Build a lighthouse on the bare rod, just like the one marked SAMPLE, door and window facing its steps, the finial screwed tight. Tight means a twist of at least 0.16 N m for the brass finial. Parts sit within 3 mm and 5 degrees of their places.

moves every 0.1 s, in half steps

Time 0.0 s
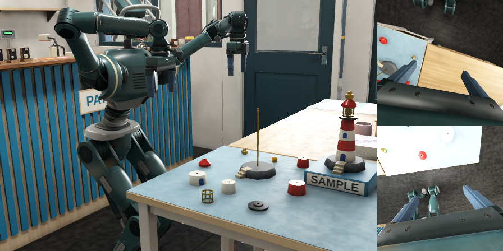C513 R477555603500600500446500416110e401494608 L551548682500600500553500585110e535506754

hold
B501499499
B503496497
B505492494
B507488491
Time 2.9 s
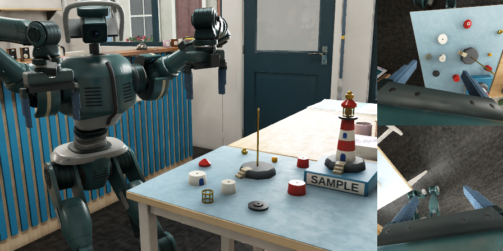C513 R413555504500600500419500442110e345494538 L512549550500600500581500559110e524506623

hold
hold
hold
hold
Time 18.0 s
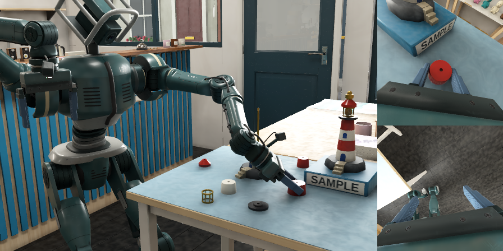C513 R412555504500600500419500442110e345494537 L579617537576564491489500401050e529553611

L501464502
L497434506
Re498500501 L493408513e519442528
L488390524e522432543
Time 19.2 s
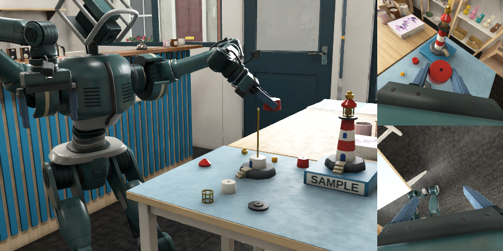C513 R412555504500600500419500442110e345494537 L564558567576564490488499401050e539523643

L456482588
L467496567e503500555
L481502541e501496536
L490504521e500502513
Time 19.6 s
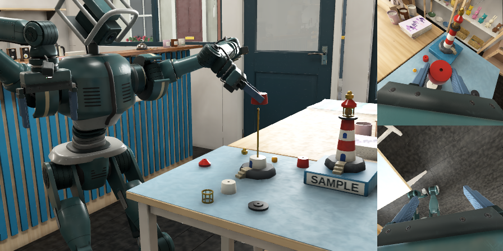C513 R412555504500600500419500442110e345494537 L558557580576564491488500401050e540523655

Le500500504
hold
hold
L500506500
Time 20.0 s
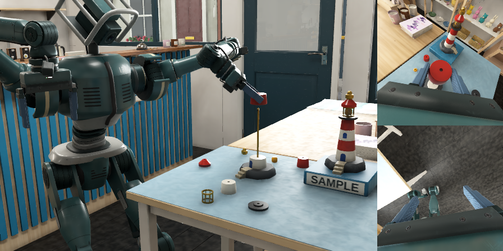C513 R412555504500600500419500442110e345494537 L558557580576564491489500401050e540523656

L500514500
L498518501
L498520501
L500526500
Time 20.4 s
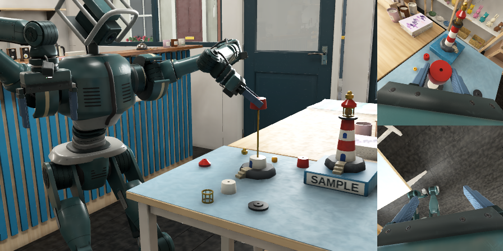C513 R412555504500600500419500442110e345494537 L557562580576564491489500401050e540524655

L500534500
L500554500
L500574500
L500590500
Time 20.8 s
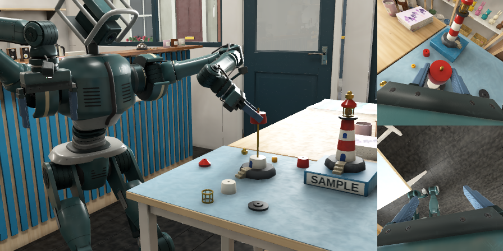C513 R412555504500600500419500442110e345494537 L558575580576564491489500401050e541529654

L500594500
L500596500e505530484
L500590500
L500572500
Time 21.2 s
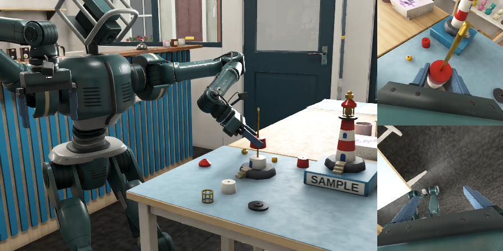C513 R412555504500600500419500442110e345494537 L558596580576564491489500401050e542536651

L500554500
L500534500
L500518500
L500506500
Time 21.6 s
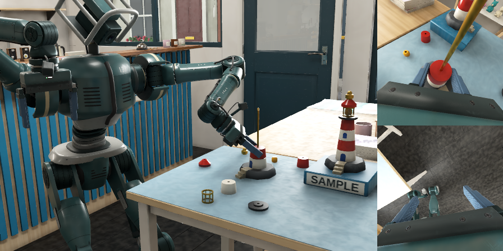C513 R412555504500600500419500442110e345494537 L558602580576564491488500401050e543540649

L500502500
hold
hold
L500500500500500500517
hold
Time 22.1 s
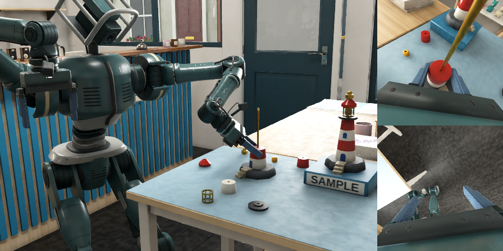C513 R412555504500600500419500442110e345494537 L558602580576564491489500401055e543540649

hold
hold
L498500501
L488494502
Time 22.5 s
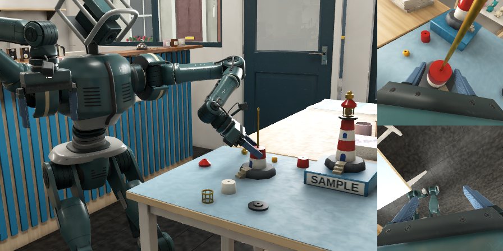C513 R412555504500600500419500442110e345494537 L557602580576564491489500401067e543540649

L472488503
L449478506
L431470506
L422470493500504500500e491482457
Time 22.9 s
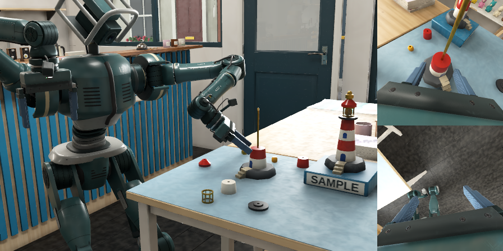C513 R412555504500600500419500442110e345494537 L549599581576564491488500401067e542539646

L424476474500508500500
L438490437500516500500
L457506405500526500500
L465514390500530500500
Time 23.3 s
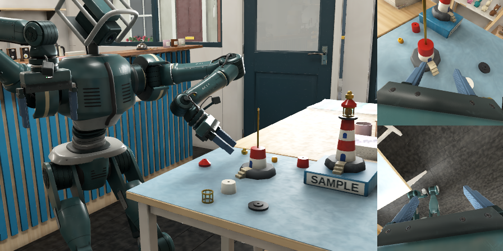C513 R412555504500600500419500442110e345494537 L534596568575564481476500403067e539537632

L467516389500528500500
L473524399500526500500
L477534417500524500500
L487534448498516501500
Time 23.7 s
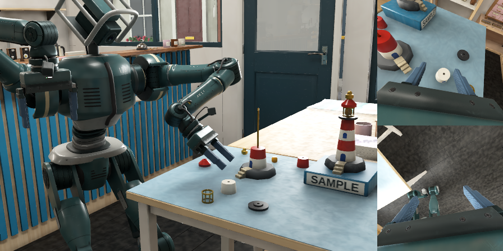C513 R412555504500600500419500442110e345494537 L527601546570564468458500409067e534540618

L495530478e491510482
L499518494500502500500
hold
hold
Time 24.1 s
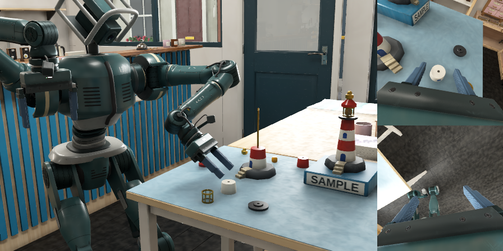C513 R412555504500600500419500442110e345494537 L527605543569564466455500411067e533541615

L502500499
L502502499
L507514496
L512526494
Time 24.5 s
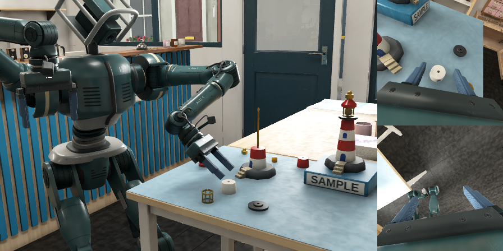C513 R412555504500600500419500442110e345494537 L527606543569564466455500411067e533542615

L512538494
L507544496
L504540498
L502532499
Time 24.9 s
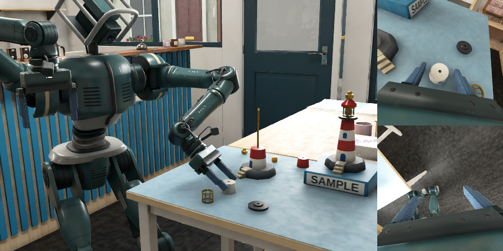C513 R412555504500600500419500442110e345494537 L529615542569564466455500411067e532547614

L500516500
hold
hold
L501500502500500500460
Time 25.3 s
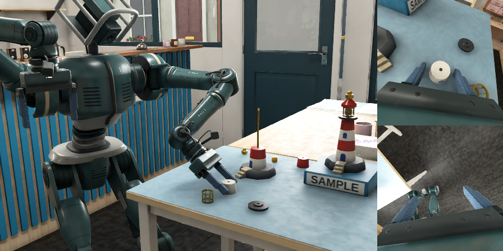C513 R412555504500600500419500442110e345494537 L529617542569564466455500411067e532548614

L501500502500500500460
L500500500500500500460
L500500500500500500460
L500500500500500500460
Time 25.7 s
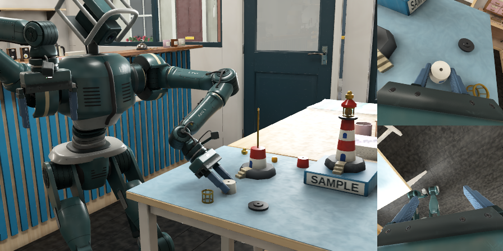C513 R412555504500600500419500442110e345494537 L529617542569564466455500411044e532548614

L500500500500500500490
L500498500500500500490
L500484500500498500490
L503466501500496500500
L505438504500492500500
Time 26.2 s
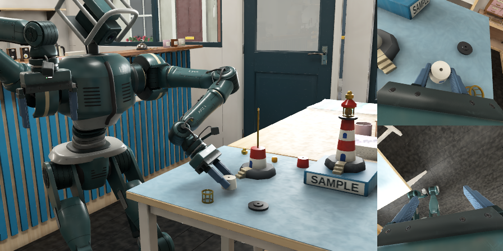C513 R412555504500600500419500442110e345494537 L530612542569564467457500410044e532547614

L507410510500486500500
L516392521500482500500
L523384531500478500500e507438526
L533386542500474500500e505436531
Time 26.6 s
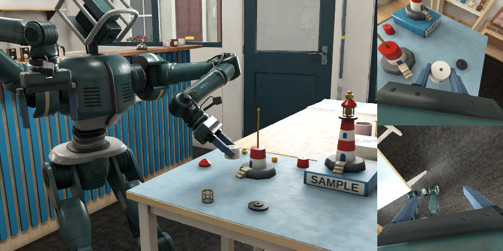C513 R412555504500600500419500442110e345494537 L533588548573564477471499404044e534535619

L536388547500472500500e505444536
L540392551500470500500
L546396557502470499500e502444542
L554410569502468499500e494424553
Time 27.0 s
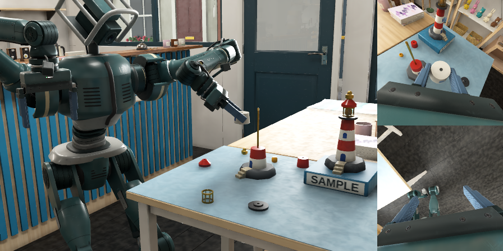C513 R412555504500600500419500442110e345494537 L543565560576564494492500400044e535523628

L559426580499468498500e489422562
L561456583499470498500e500458565
L558484578500474500500e510492558
L543500557502482499500
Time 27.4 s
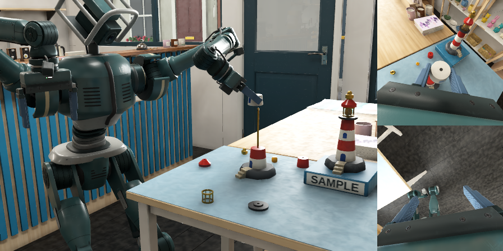C513 R412555504500600500419500442110e345494537 L555557577576564510513499401044e535513642

L527502535502490499500
L513500516500494500500
hold
hold
hold
